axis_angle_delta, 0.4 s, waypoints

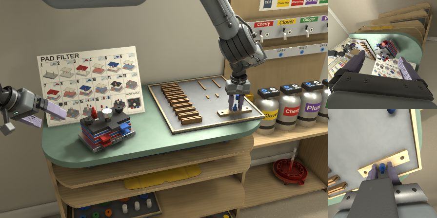R 181 -518 40, 0 0 -100, -9 -100 0, 30. L -139 175 244, 41 -54 -73, 35 84 -43, 94. Base. Camera -954 -77 735, 85 -9 -51, -12 -99 -1

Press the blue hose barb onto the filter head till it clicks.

right position: 0.0 0.0 -0.2; rotation: -0.90 0.41 0.10 0.2; gripper: 0.0
left position: 0.0 0.0 0.0
base: 0.0 0.0 0.0
